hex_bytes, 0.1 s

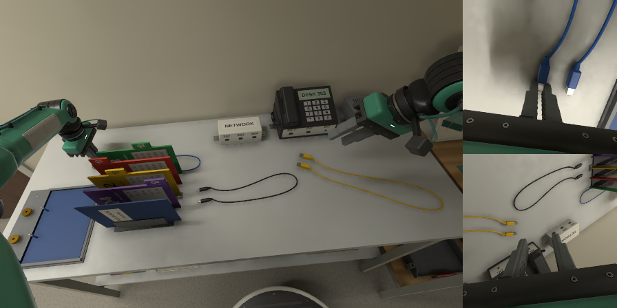R 232 409 341, -52 83 20, -85 -53 -4, 36. L -506 628 468, -1 100 1, 0 1 -100, 7. Base. Camera 643, -4 80 59, 100 5 0

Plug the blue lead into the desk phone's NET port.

800800800800800800AC480B80273F800800800FF0800800800
